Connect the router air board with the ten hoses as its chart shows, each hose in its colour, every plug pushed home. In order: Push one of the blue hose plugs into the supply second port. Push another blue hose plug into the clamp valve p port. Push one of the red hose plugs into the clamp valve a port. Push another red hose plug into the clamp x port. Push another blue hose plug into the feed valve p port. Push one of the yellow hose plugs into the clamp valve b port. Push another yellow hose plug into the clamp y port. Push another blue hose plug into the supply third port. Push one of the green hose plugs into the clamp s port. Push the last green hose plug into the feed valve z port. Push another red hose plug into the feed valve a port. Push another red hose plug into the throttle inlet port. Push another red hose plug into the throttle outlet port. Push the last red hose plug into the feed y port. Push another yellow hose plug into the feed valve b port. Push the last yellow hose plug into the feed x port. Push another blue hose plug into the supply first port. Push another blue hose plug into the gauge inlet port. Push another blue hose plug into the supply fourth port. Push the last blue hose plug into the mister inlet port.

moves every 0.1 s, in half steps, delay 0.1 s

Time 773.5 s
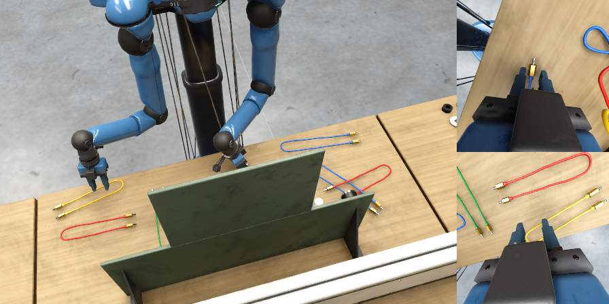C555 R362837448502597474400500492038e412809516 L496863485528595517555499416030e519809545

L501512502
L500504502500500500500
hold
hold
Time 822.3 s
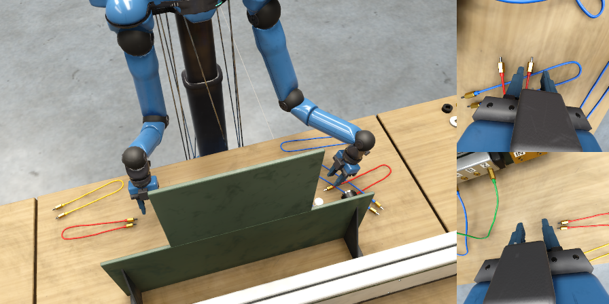C555 R413825419507594468402500481038e414808506 L584853460466593488466499594038e545801521

R389526564506508501500
R389526564506508501500
R387526564506508501500
R387526564505508503500
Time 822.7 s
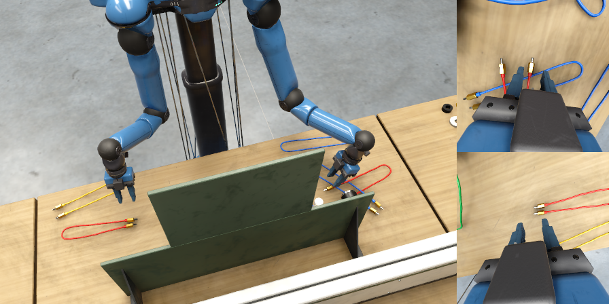C555 R388830433505596471401501486038e413809516 L584853459466593488466500594038e545801521

R391524561505508503500
R401522557503506503500
R423518544503504503500
R449512528504504501500
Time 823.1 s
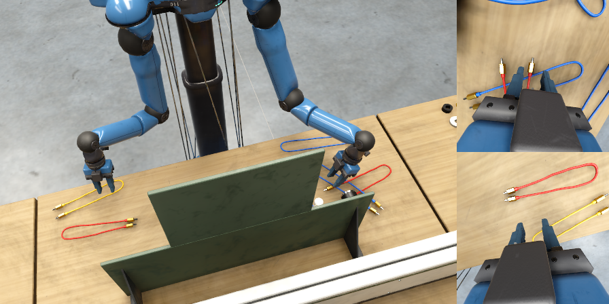C555 R366835445503596473400500491038e413809517 L584853459466593488466500594038e545801521

R476506514
R493502504
hold
hold
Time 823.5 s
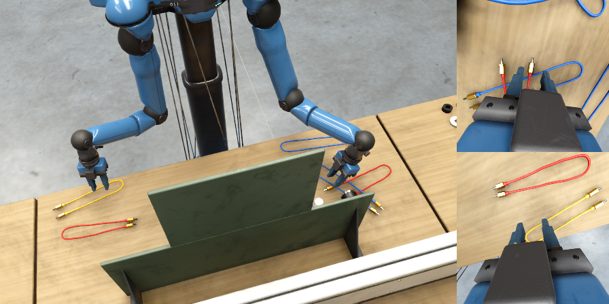C555 R362837448502597474400500492038e412809516 L584853459467593488466500594038e545801521

L498506500500502500488
L495512497
L491518494
L491524494500502500500
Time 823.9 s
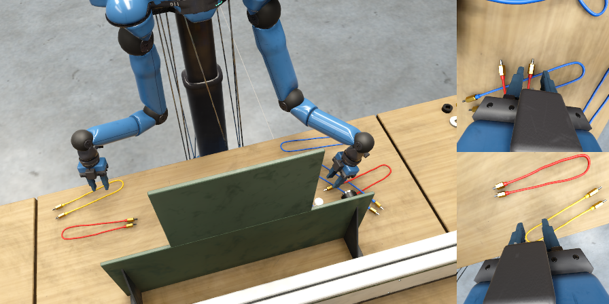C555 R362837448502597474400500492038e412809516 L583855459466593488467500594035e545801521

L491526494
L493526494500502500500
L495526497
L498526500
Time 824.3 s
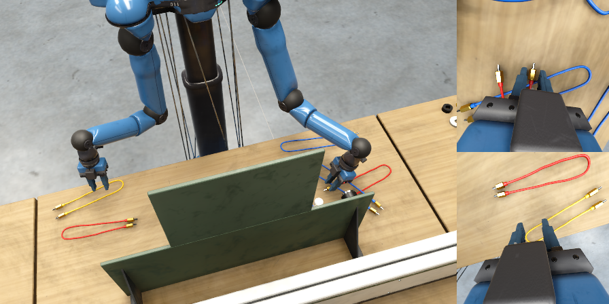C555 R362837448502597474400500492038e412809516 L582861457466593489468500595026e545801520

L500522502
L502516500500500500500
L511508505
L521502507
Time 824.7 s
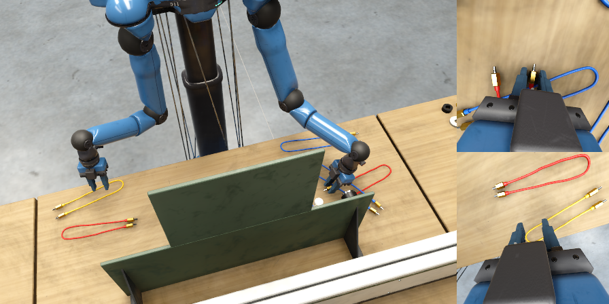C555 R362837448502597474400500492038e412809516 L582865458466593489469500595026e545801520

L517502506
L508502502
hold
hold
L500502500500500500474
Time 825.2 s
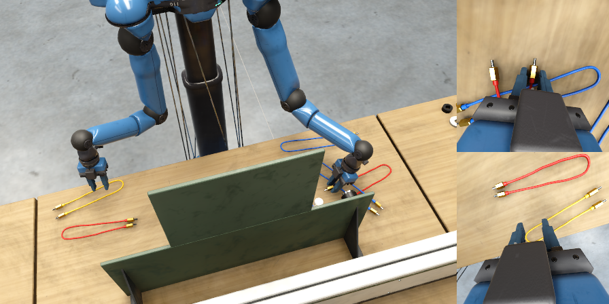C555 R361837448502597474400500492038e412809516 L585866459466593489468500595026e547800519

hold
hold
hold
hold
